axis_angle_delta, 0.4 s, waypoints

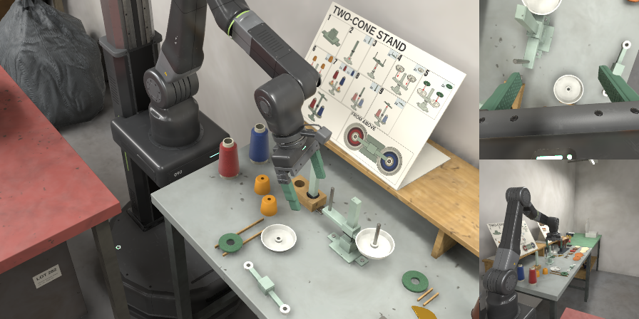R 638 -19 991, 36 12 -93, 33 -94 0, 106. Base. Camera 1271 -694 1888, -59 46 -66, 61 79 -1

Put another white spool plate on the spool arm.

position: -6.1 -3.4 -6.5; rotation: 0.20 -0.66 -0.73 4.8
base: 0.0 0.0 0.0
